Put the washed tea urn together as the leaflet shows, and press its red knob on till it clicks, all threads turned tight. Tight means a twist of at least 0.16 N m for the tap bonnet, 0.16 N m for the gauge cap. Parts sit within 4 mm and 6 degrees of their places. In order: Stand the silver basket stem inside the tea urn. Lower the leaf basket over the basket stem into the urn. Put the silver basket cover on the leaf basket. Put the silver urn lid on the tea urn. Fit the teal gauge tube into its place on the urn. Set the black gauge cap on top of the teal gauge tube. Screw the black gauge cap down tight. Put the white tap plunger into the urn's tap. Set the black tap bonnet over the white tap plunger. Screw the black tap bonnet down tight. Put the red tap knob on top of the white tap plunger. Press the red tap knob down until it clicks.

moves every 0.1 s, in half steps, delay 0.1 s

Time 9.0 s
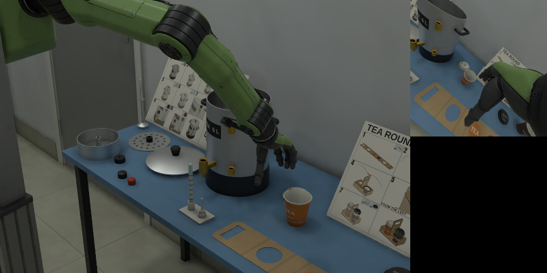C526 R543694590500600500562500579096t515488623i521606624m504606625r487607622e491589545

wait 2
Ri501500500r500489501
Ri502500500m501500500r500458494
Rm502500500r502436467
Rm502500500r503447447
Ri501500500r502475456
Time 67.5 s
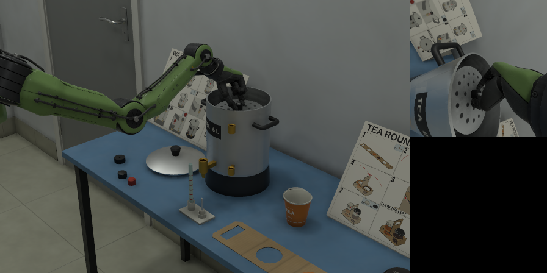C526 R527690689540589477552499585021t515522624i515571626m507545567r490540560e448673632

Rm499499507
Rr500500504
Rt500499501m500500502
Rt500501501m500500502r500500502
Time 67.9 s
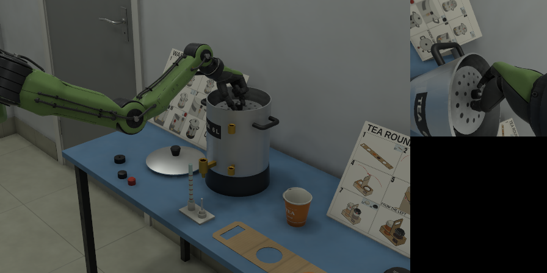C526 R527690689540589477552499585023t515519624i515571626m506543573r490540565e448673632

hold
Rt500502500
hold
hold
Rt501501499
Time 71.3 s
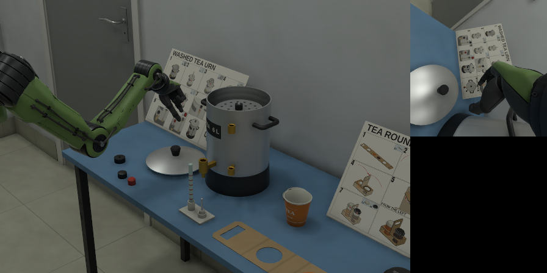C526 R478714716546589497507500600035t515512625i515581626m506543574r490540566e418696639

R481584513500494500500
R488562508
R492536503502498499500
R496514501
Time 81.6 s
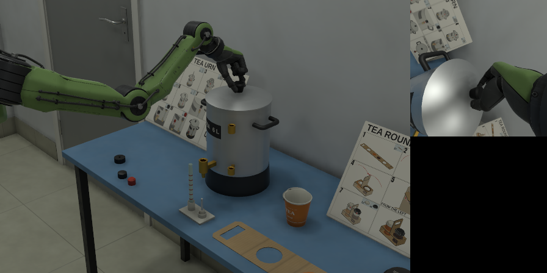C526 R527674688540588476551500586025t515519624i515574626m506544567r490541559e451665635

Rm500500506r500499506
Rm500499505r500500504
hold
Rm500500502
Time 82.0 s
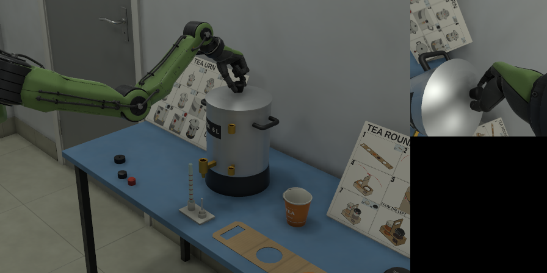C526 R527674688540588476551500586025t515519624i515575626m506543574r490540566e451665635

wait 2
R494480502500498500500t500501500i500498500
R489460506t500506499i500493499m500500499
R487446506500496500500t500503500i500496500m500500501
R486444507500496500500t500504499i500496499m500501500
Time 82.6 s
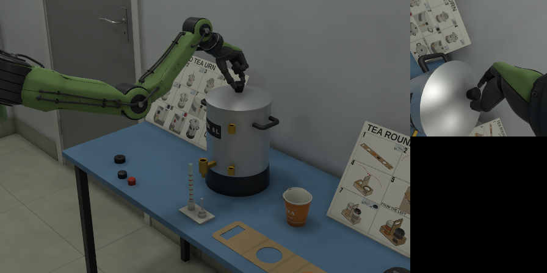C526 R526668689541588477550500587020t515522624i515571625m506543574r490540566e452662637

R486442507500494500500t500509498i501491498m500500498r500500498
R485444505t500500501i500499500m499500500r500500501
R485454501502500499500t500505499i500495499m500500499r500500499
R485470494506504500500t500497501i499504501m500500502r500500501
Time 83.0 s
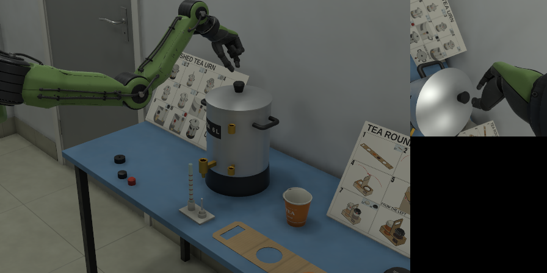C526 R523656690542588478547500588013t515526624i516566624m506543573r490540565e452656640

R483496482511514502500
R479518471517524505500t500497501r500500501
R479530465520528504500
R479530465520528504500
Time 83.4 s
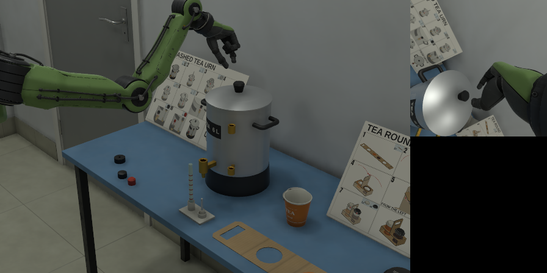C526 R519656686538591482558492581016t515525624i515569625m506543574r490540566e452665635

R481526469518522502500
R483520476513518502500
R492510488507510502500
R499502496
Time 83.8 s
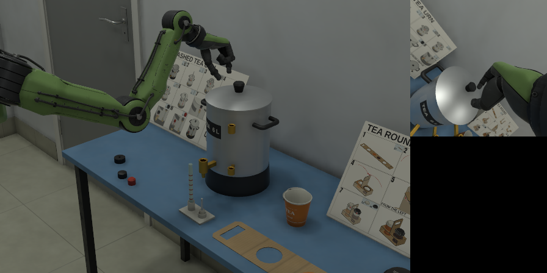C526 R515662680534593489570483569017t515524624i515569625m506543574r490540566e451672629

hold
hold
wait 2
R500498500
R500488500e500488500
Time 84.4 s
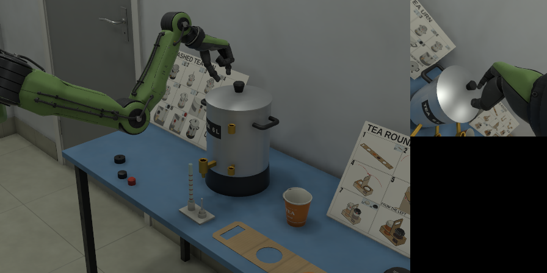C526 R515661680534593488570484569017t515524624i515569625m506543574r490540566e451672629

R500474500e500474500
R498460501e500462500
R498452501e501454502
R498446501e501450504
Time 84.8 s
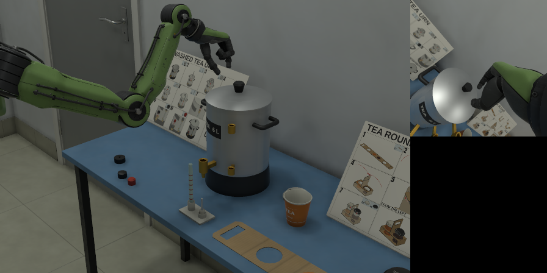C526 R515653680534593488570483569017t515524624i515569625m506543574r490540566e451664630

R500452500e501454502
R500456500e500458500
R500458500e500458500
R500458500e500460500
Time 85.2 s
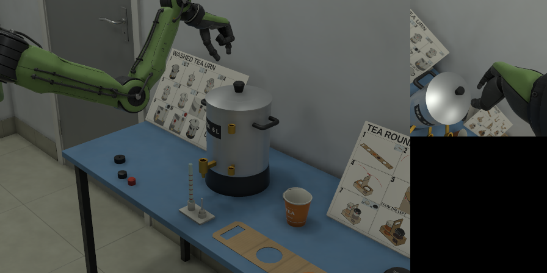C526 R515643680534593488570484569017t515524624i515569625m506543574r490540566e451654630

R500460500e500462500
R501462502e500462500
R499462503e500462500
R498460501e500462500
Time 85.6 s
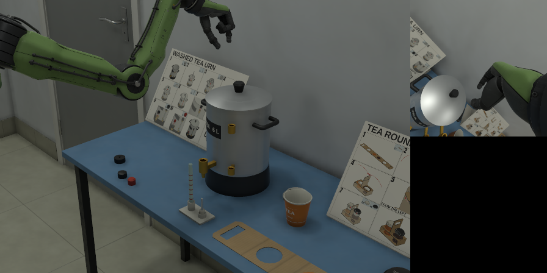C526 R515634680534593488570484569017t515524624i515569625m506543574r490540566e451645630

R498460501e500462500
R500464500e499464498
R500476500e496470495
R500490500
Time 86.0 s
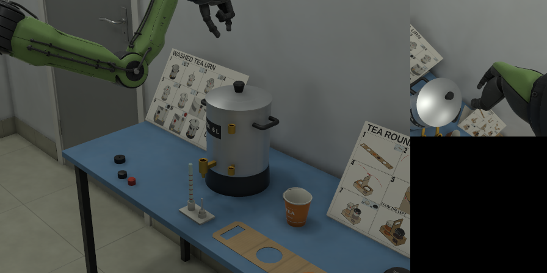C526 R515627680534593488570483569017t515524624i515569625m506543574r490540566e451638629

R500498500
hold
hold
hold
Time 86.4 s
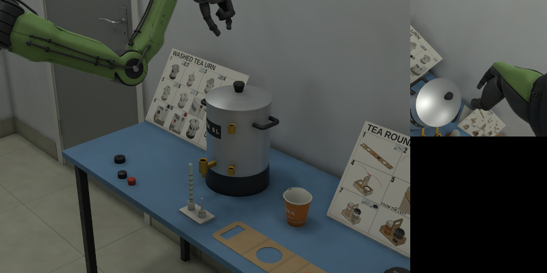C526 R515627680534593488570484569017t515524624i515569625m506543574r490540566e451637629

R494514489506508500500
R488532477511516502500
R482546466516522503500
R479556459520528504500
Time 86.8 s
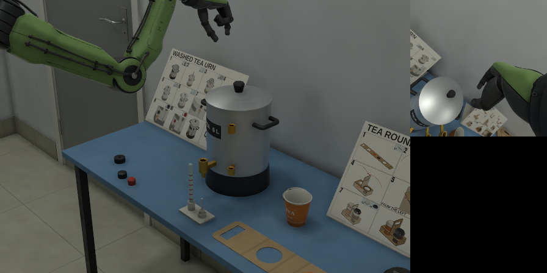C526 R512635675531595493579478558017t515524624i515569625m506543574r490540566e449644623

R477564453523530505500
R475566453523530505500
R475566452523530505500
R475566452522528507500
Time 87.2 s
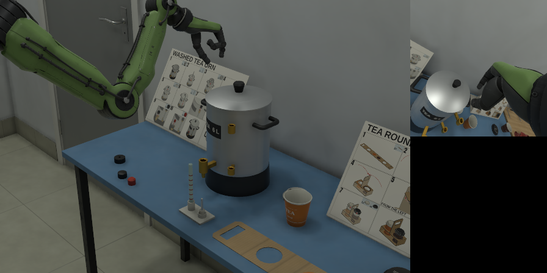C526 R507648666528596503589473537017t515524624i515569625m506543574r490540566e445656607

R475566453522528507500
R475564453522528507500
R475564452522528507500
R475564452522526507500
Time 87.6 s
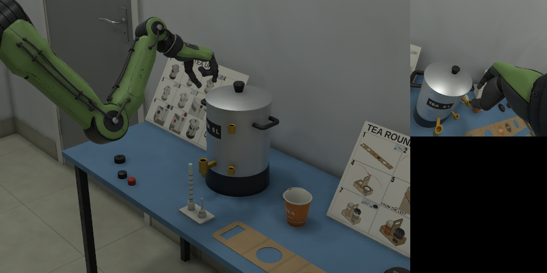C526 R501664655524596515596475510017t515524624i515569625m506543574r490540566e440662589

R474564454520526510500
R474564454520526510500
R475566453522524509500
R475566453522524509500
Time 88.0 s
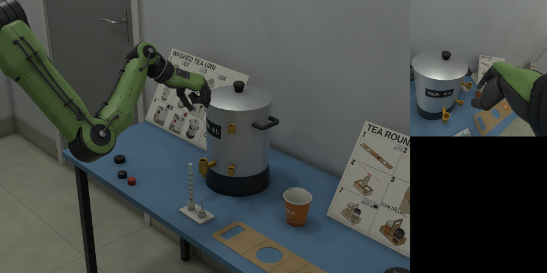C526 R495678644521594526597481488017t515524624i515569625m506543574r490540566e434663572

R474568454521524512500
R474570454521524512500
R474574454523522511500
R477576457524520513500
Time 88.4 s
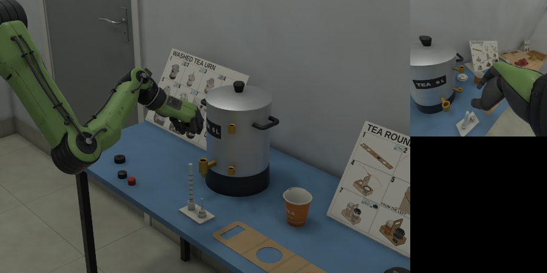C526 R490692636519591537595492471017t515524624i515569625m506543574r490540566e427661557

R485564474517512511500
R494550489509504507500
R498528501
R499508503
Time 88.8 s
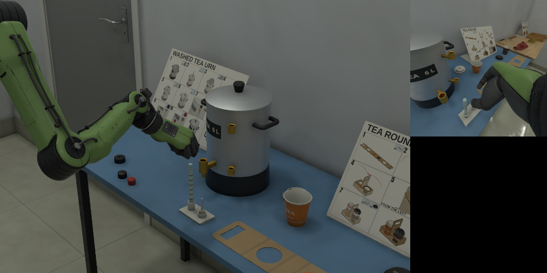C526 R488703632516588544594500465017t515524624i515569625m506543574r490540566e423662553

R500500500500500500500
hold
R500502500
R503514509500494500500
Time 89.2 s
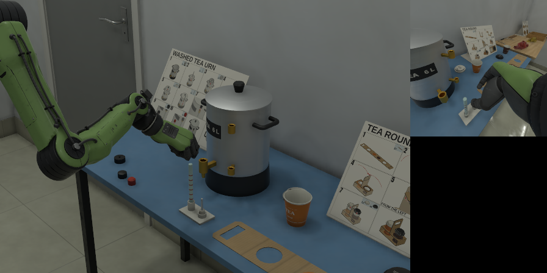C526 R488703632516588544594500465017t515524624i515569625m506543574r490540566e423662553

R507528521500490500500
R510534524500488500500
R510534524500488500500
R508530518500492500500
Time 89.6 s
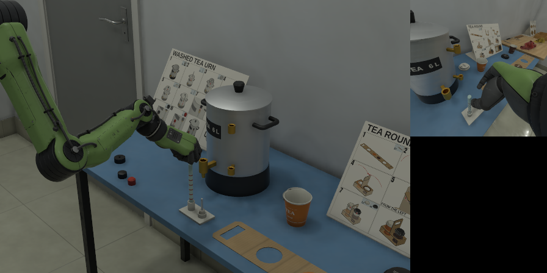C526 R490711638512588545597500474017t515524624i515569625m506543574r490540566e421666558

R506526517502494499500
R505522513500494500500
R504518511500496500500
R503508508
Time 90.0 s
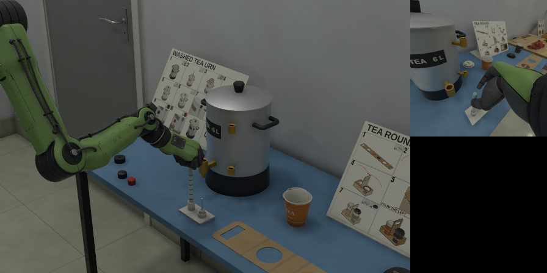C526 R491715641510588546597500477017t515524624i515569625m506543574r490540566e419668562

R501502502500498500500
hold
R500500500500500500500
R500500500t500505500i500497500
Ri500496500
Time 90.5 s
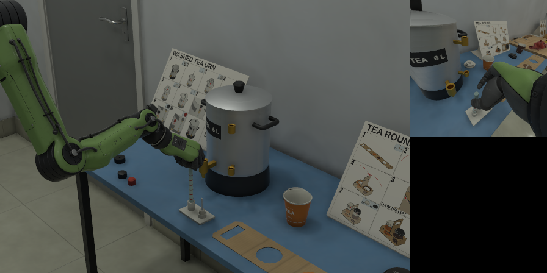C526 R491715641510588546598500478017t515525624i515569625m506543574r490540566e419669563

Rt500505500
Rt500505500i500496500
Ri500496500
Rt500504500i500496500
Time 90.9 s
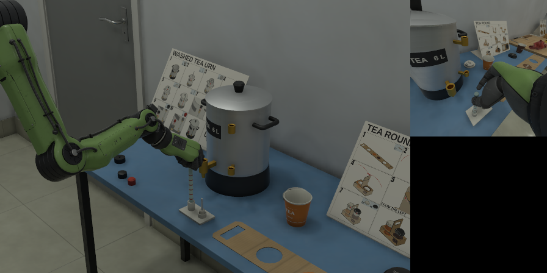C526 R491715641510588546598500478008t515531624i515565625m506543574r490540566e419669563

Rt500504500i501496500
Rt500504500i501496500
Rt500504500i501496500
Rt500504500i500496500
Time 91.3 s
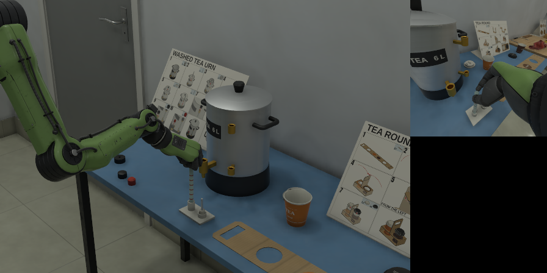C526 R491715641510588546598500478002t515535624i516560625m506543574r490540566e419669563

Rt500502499i500498499
Rt500506498i500494498m500500498r500500498
Rt500507497m500500497r500500497
Rt500508498i501493498
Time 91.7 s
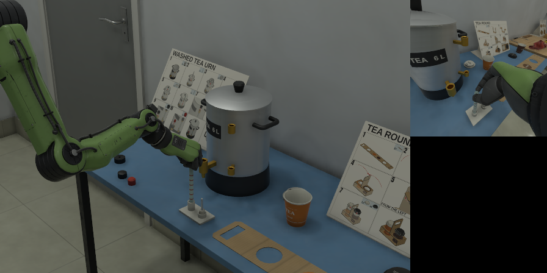C526 R491715641510588546598500478000t515536624i516559625m506544574r490540565e419669563

Rm500500497r500500497
Rm500500497r500500497
Rm500500497
Rm500500497r500500497
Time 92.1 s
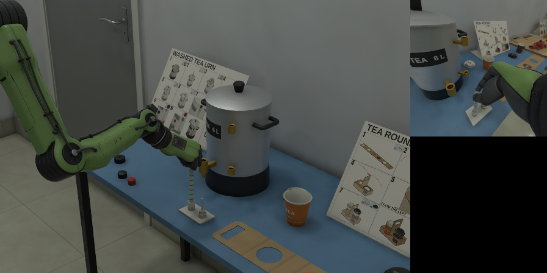C526 R491715641510588546598500478000t515537624i516559625m506544569r490540560e419669563

hold
R500496500m500500497r500501498
R500482500500504500500
R498464501500508500500
R498454501500510500500m500501498r500501499
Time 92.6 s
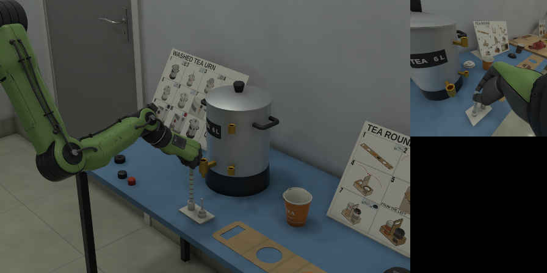C526 R491711641511588546597500475000t515537624i516559625m507544566r490541558e420668562

R500450500500510500500
R501442504500512500500
R505430509500516500500
R516416516500520500500
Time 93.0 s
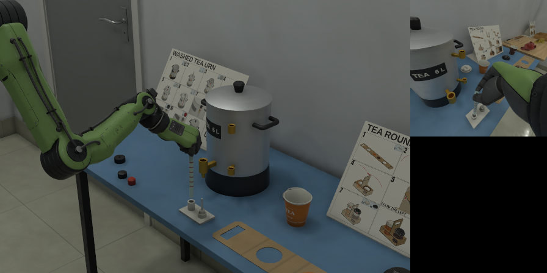C526 R492698641516588544594500466000t515537624i516559625m507545565r490542558e425666563

R524404521500522500500
R529400524498520501500
R534400524498518501500
R538400523500514500500
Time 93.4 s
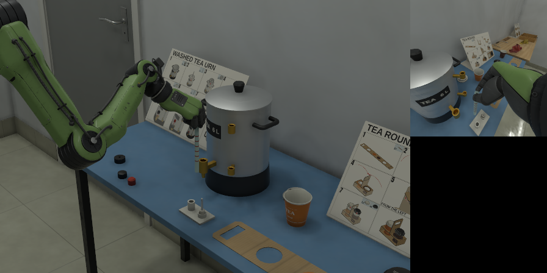C526 R497680645522588541588500453000t515537624i516559625m507545565r490542558e434664577

R541400522500512500500
R544402518500510500500
R548406517500506500500
R556420516
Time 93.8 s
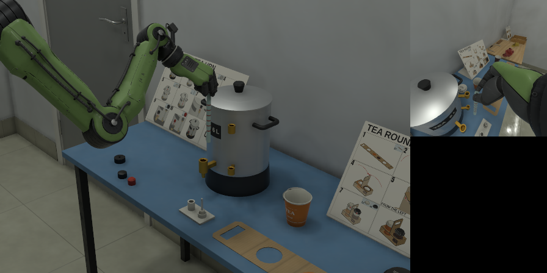C526 R508656651525588539584500445000t515537624i516559625m507545565r490542558e446657592

R565438516500502500500
R557470512
R542498506499498498500
R522506503
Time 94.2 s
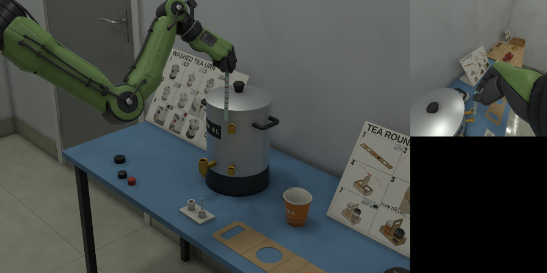C526 R519648654525589539583501445000t515537624i516559625m507545564r490542558e451650600

hold
R499500498
hold
hold
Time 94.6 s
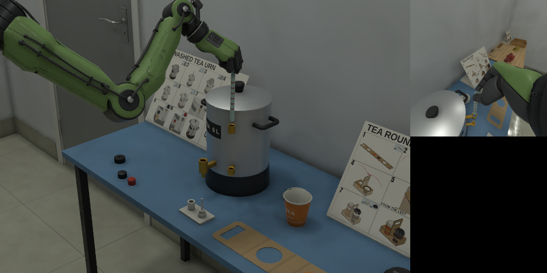C526 R521648654525588539584500446000t515537624i516559625m507545564r490542558e451650600

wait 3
R498500501
hold
hold
R498510501502500499500
R496520501
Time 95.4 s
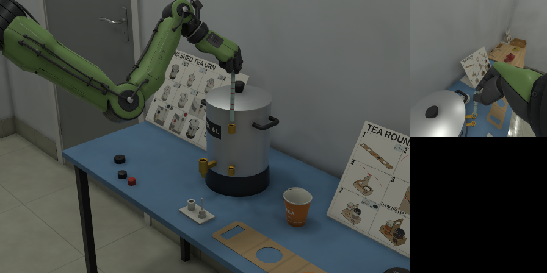C526 R521649654526588539584500445000t515537624i516559625m507545564r490542558e451650599

R496522501
R498518501
R500522500499498498500
R500528500
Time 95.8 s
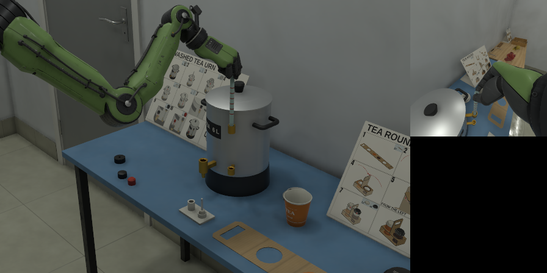C526 R520654654526588540584500446000t515537624i516559625m507545564r490542558e449653597

R500540500500498500500
R498550501500498500500
R498554501500496500500
R500552500500496500500
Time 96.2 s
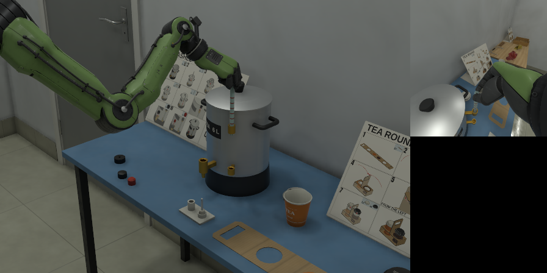C526 R520663654525588540585500448000t515537624i516559625m507545564r490542558e446656594

R500554500500496500500
R500554500500494500500
R500554500500494500500
R500552500500494500500
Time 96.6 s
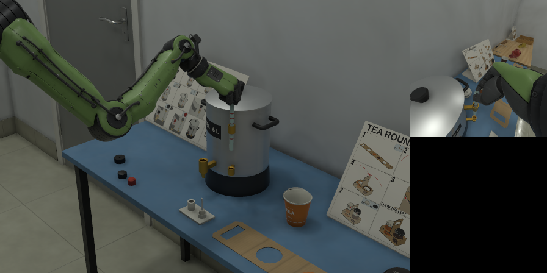C526 R520675654524588541587500451000t515537624i516559625m507545564r490542558e443660591

R500546500502494499500
R500538500500496500500
R498526501500496500500
R498518501
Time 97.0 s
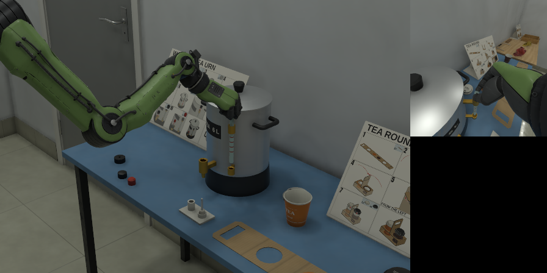C526 R520684654522588542589500454000t515537624i516559625m507545564r490542558e440662590

hold
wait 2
R500500500
hold
R500504500
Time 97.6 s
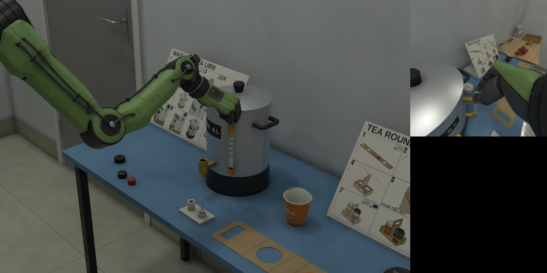C526 R520686654522588543589500455000t515537624i516559625m507545564r490542558e440662589

R500508500500498500500
R498510501
R498510501500498500500
hold
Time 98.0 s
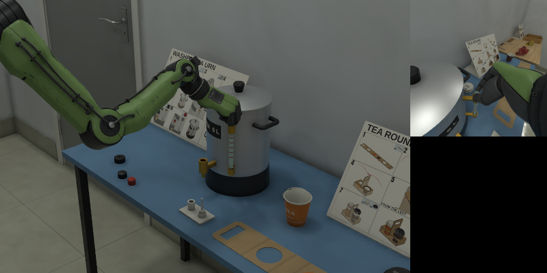C526 R520688654521588543590500456000t515537624i516559625m507545564r490542558e439663589

hold
hold
Rt500503499i500497499
Rt500499500i500499500
Rt500498500i500502500
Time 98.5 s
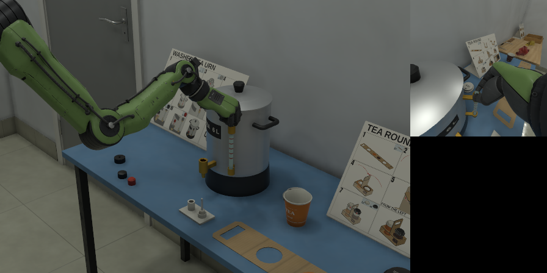C526 R520688654521588543590500456002t515535625i516560625m507545564r490542558e439663589

Rt500497500i500503500
Rt500497500i500504500
R500500500t500494500i499505500m500500502r500499502
Ri499502500m500499505r500499505
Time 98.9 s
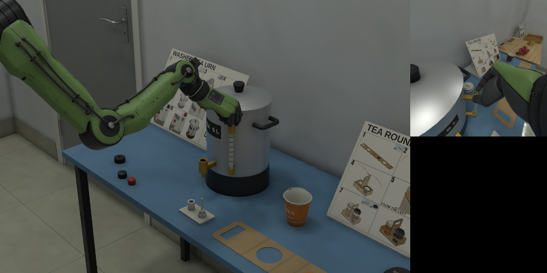C526 R520688654521588543590500456007t515532625i516563625m507545565r490542558e439663589

Rm500500504r500499506
Rt500499500m500499506r500499506
Rm500499505
Ri500501500
